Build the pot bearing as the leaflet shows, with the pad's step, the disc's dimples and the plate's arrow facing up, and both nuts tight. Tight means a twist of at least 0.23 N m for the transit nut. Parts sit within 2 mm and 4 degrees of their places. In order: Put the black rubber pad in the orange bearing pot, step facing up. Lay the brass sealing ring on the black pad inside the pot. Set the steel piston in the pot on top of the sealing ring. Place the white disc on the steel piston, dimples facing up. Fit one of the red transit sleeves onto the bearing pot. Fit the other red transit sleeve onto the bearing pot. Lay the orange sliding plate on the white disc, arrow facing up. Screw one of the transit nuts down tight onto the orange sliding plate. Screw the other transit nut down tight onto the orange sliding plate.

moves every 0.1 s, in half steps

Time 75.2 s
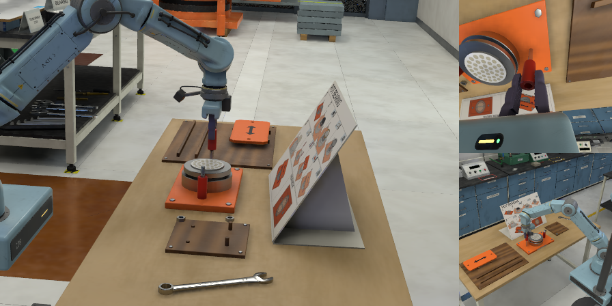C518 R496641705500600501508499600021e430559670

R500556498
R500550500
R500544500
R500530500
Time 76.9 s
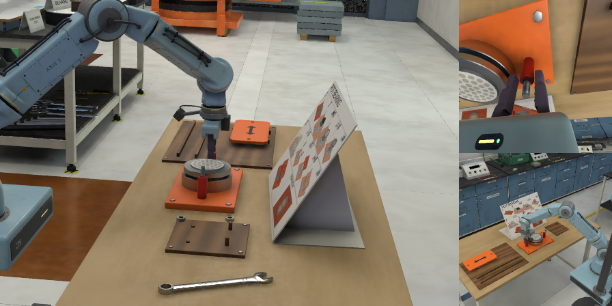C518 R496651706500600500508500600029e434563672

R500436502
R500434500
R500444500
R500470500
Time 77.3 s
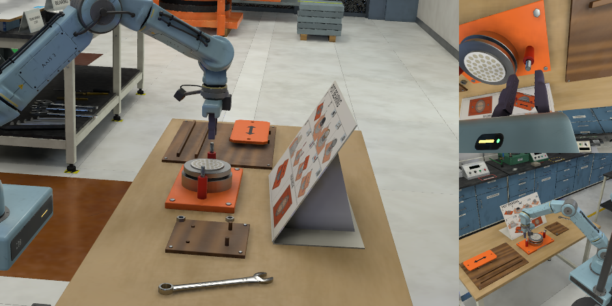C518 R497638706500600500508500600029e430559671

R500490500
hold
R500500500
B500501500
B500505500
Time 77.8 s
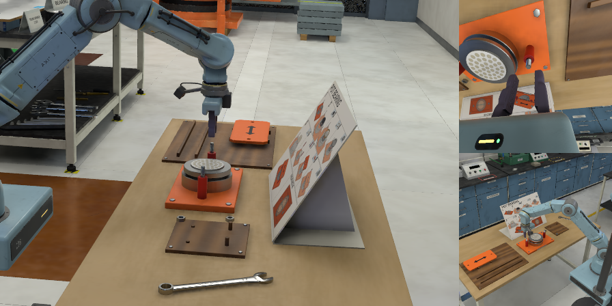C518 R496637706500600500508500600029e429558671

B500513500
B500522500
B500531500
B500540499
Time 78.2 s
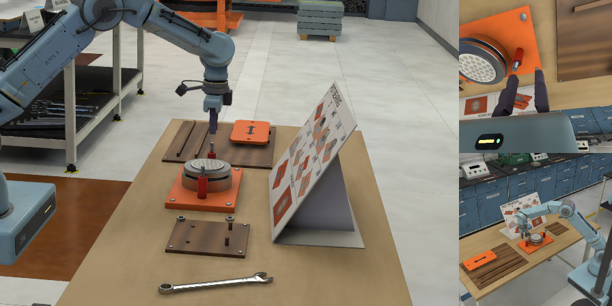C518 R497637714500600501508499600029e430558679

B501547499
B501553500
B500558500
B500562499
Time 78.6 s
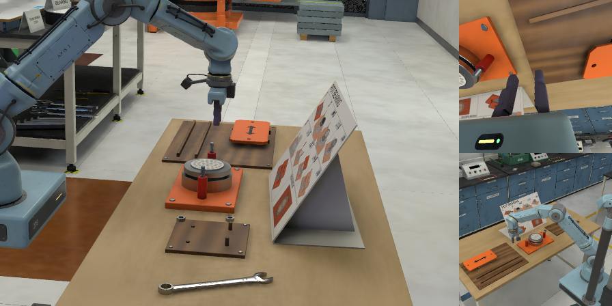C518 R499637737500600500508500600029e432558702

B500564499
B500564499
B500566499
B500565500
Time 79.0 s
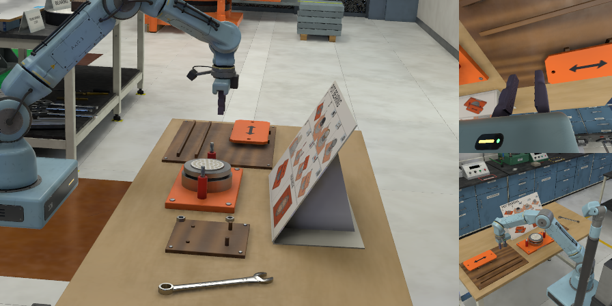C518 R502638765500600500508500600029e435558730

B500562500
B500559499
B500554499
B500548500
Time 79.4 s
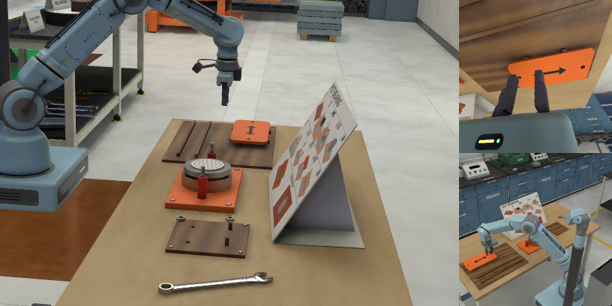C518 R504638791500600500509500600029e437558756

B500541500
B500533500
B500525500
B500515500
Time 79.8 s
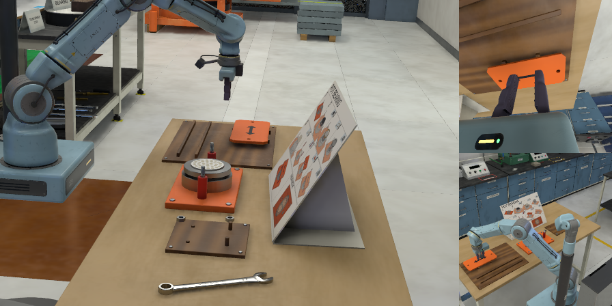C518 R505638805500600500508500600029e438558772

B500506500
hold
hold
hold
